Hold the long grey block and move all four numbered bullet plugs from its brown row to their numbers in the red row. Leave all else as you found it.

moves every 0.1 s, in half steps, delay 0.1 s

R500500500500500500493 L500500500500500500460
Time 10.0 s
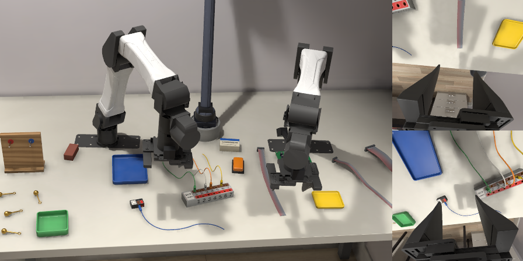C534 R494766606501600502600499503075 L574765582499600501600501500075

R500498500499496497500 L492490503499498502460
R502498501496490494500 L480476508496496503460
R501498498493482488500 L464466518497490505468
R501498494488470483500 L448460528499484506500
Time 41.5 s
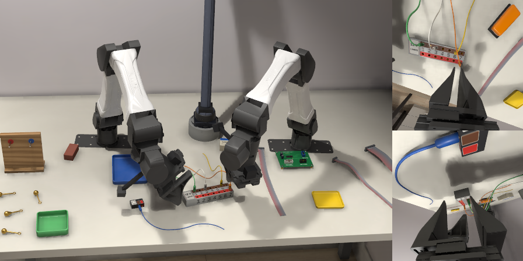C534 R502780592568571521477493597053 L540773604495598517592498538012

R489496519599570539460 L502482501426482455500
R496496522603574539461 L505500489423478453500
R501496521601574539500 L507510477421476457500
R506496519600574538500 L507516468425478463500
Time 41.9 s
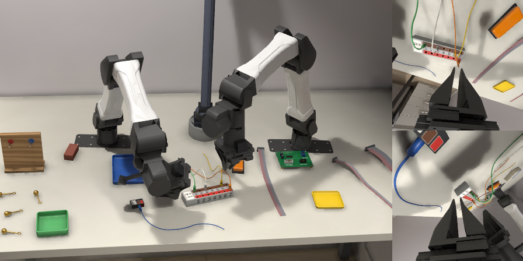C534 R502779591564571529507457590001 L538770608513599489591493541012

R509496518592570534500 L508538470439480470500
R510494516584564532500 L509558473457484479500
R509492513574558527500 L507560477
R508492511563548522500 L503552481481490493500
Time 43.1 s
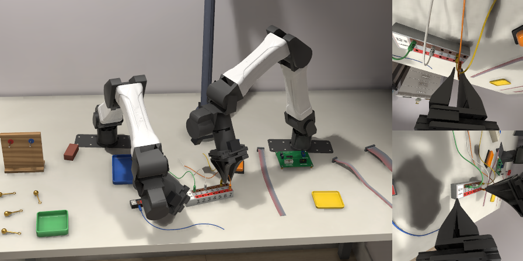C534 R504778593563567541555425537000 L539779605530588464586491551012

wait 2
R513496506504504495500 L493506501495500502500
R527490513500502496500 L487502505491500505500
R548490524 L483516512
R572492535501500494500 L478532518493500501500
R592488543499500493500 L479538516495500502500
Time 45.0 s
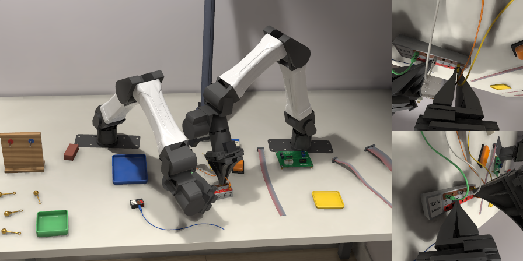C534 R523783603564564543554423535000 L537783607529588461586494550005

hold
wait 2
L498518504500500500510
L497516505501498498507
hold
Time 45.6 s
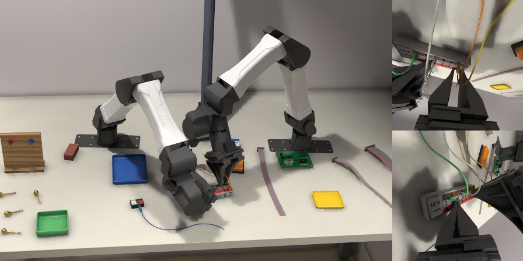C534 R523783603564564543553423535000 L537783607529588461586494550015

L498508504500500500500
L497486501501502503500
L496460498500504504500
L499438493501504507500
L503426486
L507448481502504505500
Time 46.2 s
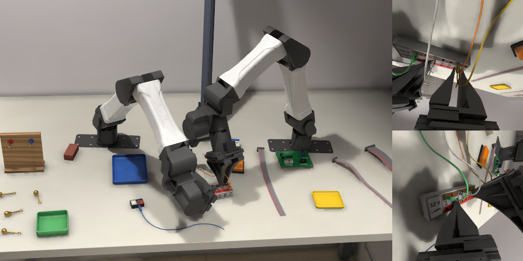C534 R523783603564564543553423535000 L537783607529588462586493550012

L514486480505502503500
L514516489
L504528500504500500500
L497528505
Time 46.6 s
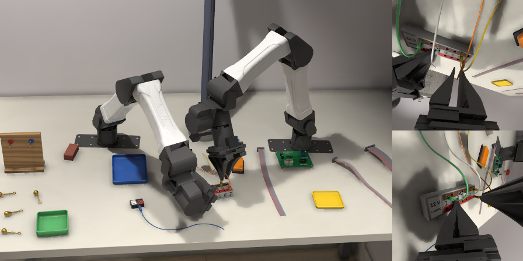C534 R523783603564564543553423535000 L538778605527588462586495550012

hold
L496522507
hold
hold
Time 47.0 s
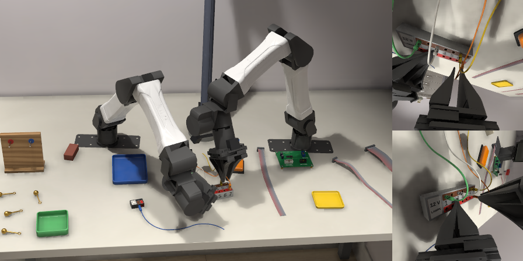C534 R523783603564564543553423535000 L538779605527588462586495550012

R478580491489494517500 L495520506501500498500
R469602487484492523500 L493524510497500496500
R460624481477488529500 L489534517
R454644475473486533500 L487544522
R443664470465482539500 L488548521
R435680464461480543500 L491544513
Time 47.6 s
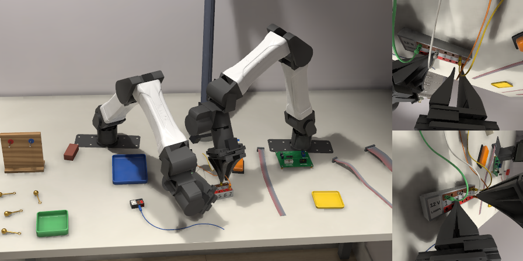C534 R523784603564564543554423535000 L537780607527588461587495549012

R434682463460480545500
R434682463 L496524500
hold
L498518499497498496500
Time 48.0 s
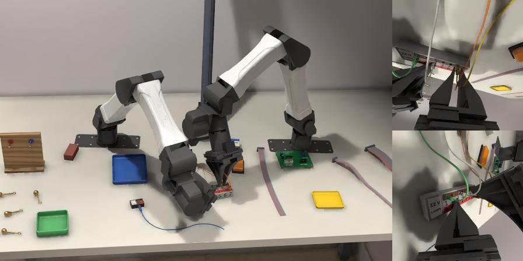C534 R523784603563565543554424536000 L536784608527588462587494549012

hold
L502518501498498495488
hold
hold
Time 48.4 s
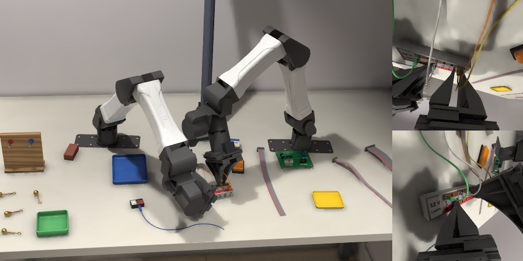C534 R523784603563565543554424536000 L536784608527588462587495550011

hold
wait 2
L478464467481538511500
L459420442467576522500
L448404430458614526500
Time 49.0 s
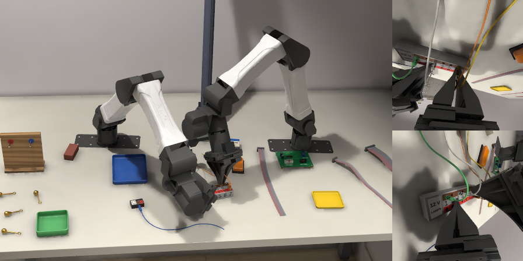C534 R523784603563565543554424536000 L536784609527588461588494547005

L439396424453640528500
L431388424450656529500
L428386425447650527500
L432394429453580524500
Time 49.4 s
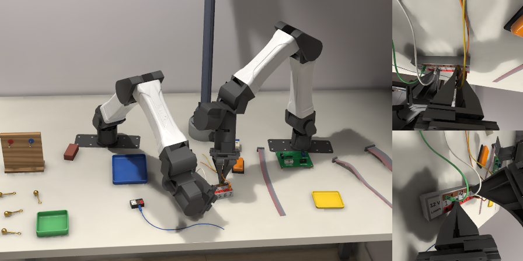C534 R523784603563564543554424536000 L535784608498590456600500496005

L440406435459498520500
L452414443465422516500
L467420450469368514500
L480424459473336509500
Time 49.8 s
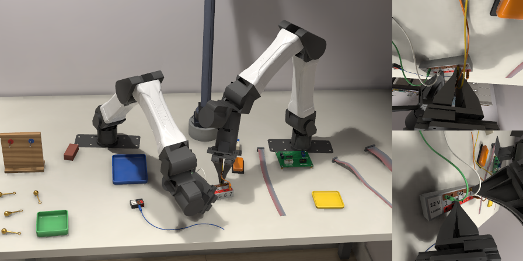C534 R523784603564564542553423536000 L535784608494589455599498483005

L491426464471336510500
L485422457468402520500
L476420448464486529500
L466426446463568531500
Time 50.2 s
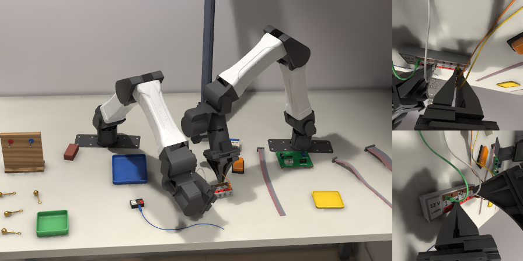C534 R523784603564564543554423535000 L535782608526588461591492542005

L459440447464624527500
L461460461469660514500
L449472459471664508500
L445480462479598507500
